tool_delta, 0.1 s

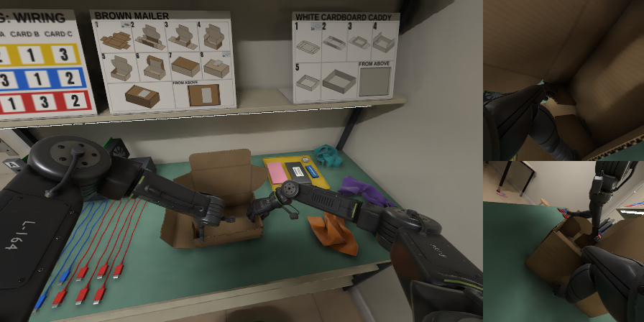R 60 612 350, -19 98 -1, -97 -19 -14, 13, tips 12 25 104, 18 49 104, 3 53 104, -11 52 102, -23 56 92. L -158 569 301, -30 92 -23, 33 -13 -94, 81, tips 13 30 90, 20 -108 91, 3 -109 92, -11 -110 89, -25 -104 72. Base. Head -8 40. Camera 631, 0 65 76, 100 0 0

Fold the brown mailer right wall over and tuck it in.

R501495516499501501503t500499499i500503500m500503500r500503500l500503500 L501499502500498500500t500499501i479509501m520502499r500500500l500499499 B500500500
